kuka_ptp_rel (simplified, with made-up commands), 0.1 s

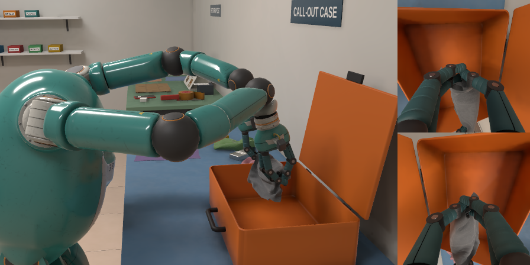R joints 88 59 -59 89 -103 87 42, 597 -224 1000, 29 0 -96, -95 -10 -29, 0, tips 0 -3 146, 12 1 147, -12 9 147. L joints 115 27 -90 67 -86 74 58, 596 -29 997, 29 0 -96, 95 -12 29, 0, tips 0 2 142, 12 -3 145, -12 -9 146. Torso joints 464. Base. Camera 252 -1240 1419, 12 95 -27, 99 -13 -1

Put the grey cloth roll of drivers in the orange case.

R: PTP_REL {A1 -1.03, A2 -0.42, A3 -0.21, A4 -0.42, A5 -1.12, A6 -1.83, A7 -0.06}
L: PTP_REL {A1 -0.92, A2 -1.15, A3 -0.39, A4 -1.99, A5 -0.59, A6 -0.86, A7 -0.81}
